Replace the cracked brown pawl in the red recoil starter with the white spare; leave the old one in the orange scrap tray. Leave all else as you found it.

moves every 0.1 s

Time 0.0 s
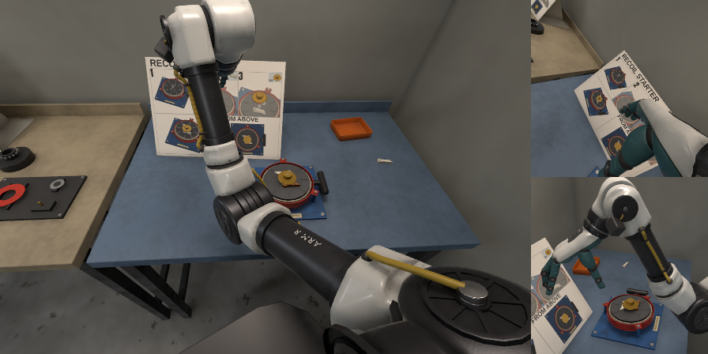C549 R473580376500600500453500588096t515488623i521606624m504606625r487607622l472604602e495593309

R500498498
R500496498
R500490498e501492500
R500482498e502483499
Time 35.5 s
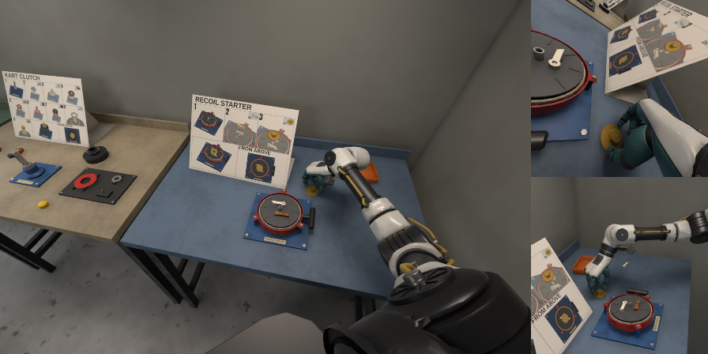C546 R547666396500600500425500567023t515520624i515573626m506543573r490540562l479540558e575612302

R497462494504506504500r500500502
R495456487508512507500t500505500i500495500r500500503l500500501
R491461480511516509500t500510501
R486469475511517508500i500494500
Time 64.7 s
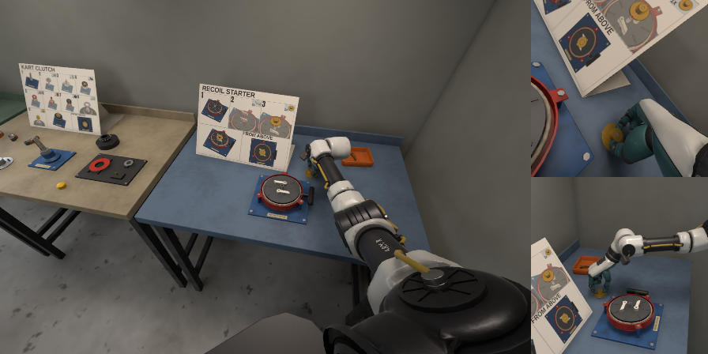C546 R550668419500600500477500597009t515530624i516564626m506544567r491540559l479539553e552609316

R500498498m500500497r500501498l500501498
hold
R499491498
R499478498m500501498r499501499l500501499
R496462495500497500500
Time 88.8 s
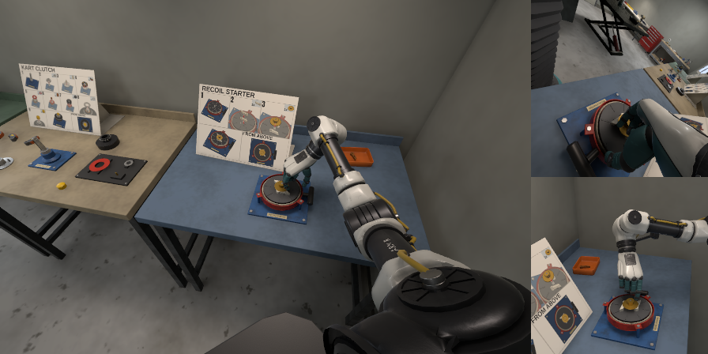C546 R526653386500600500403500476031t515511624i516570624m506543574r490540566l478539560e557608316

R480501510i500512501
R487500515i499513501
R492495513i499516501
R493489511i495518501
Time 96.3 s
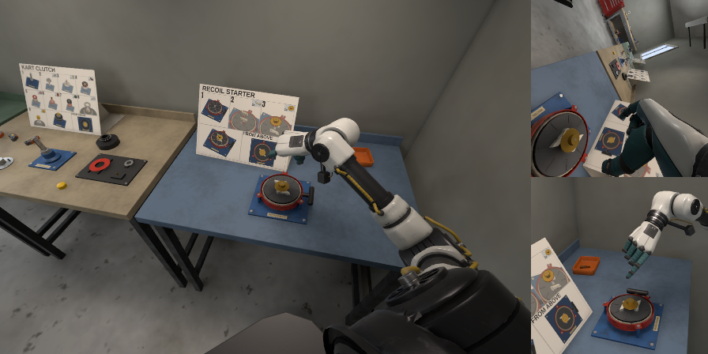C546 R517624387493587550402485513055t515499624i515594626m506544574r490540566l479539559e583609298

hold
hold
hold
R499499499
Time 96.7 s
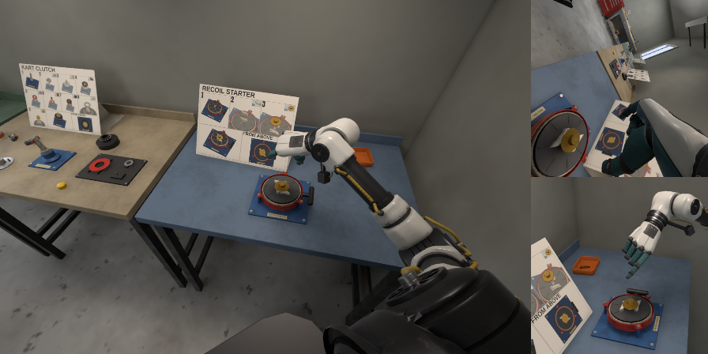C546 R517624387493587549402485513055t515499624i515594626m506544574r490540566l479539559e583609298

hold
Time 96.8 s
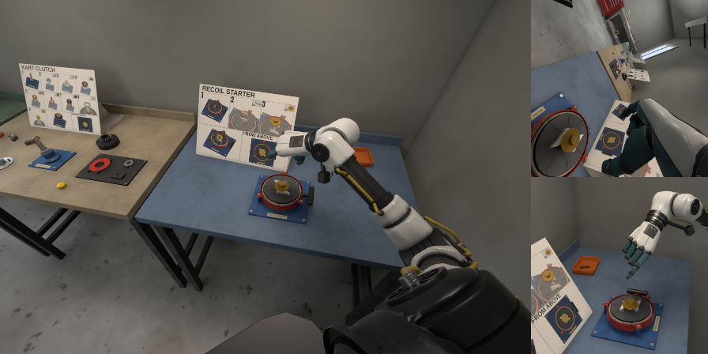C546 R517624387493587549402485513055t515499624i515594626m506544574r490540566l479539559e583609298

hold
hold
hold
hold
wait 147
done
